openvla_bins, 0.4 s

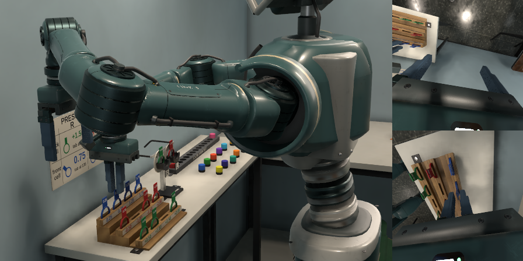R -193 137 1405, 1 97 26, -92 -9 37, 13. L -239 28 1108, 2 96 27, -38 25 -89, 110. Base. Camera 614, -2 -96 -27

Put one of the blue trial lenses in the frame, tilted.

128 128 128 128 128 128 0 128 128 128 128 128 128 255 128 128 128
